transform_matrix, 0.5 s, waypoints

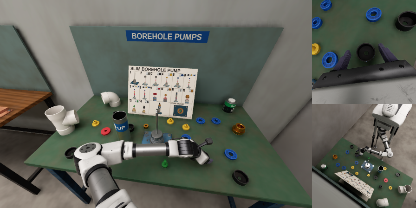R 639 -217 55, 38 -60 -70, -84 -54 0, 83. Base. Head 5 36. Camera 257 8 647, 80 7 -59, 9 -100 0
matrix: 0.379 -0.842 0.385 0.639 -0.594 -0.540 -0.596 -0.217 0.710 -0.003 -0.705 0.055; gripper: 0.083
base: 0.000 0.000 0.000
head: 0.088 0.630

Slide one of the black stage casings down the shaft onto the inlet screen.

matrix: 0.378 -0.842 0.385 0.641 -0.594 -0.539 -0.597 -0.221 0.710 -0.003 -0.704 0.045
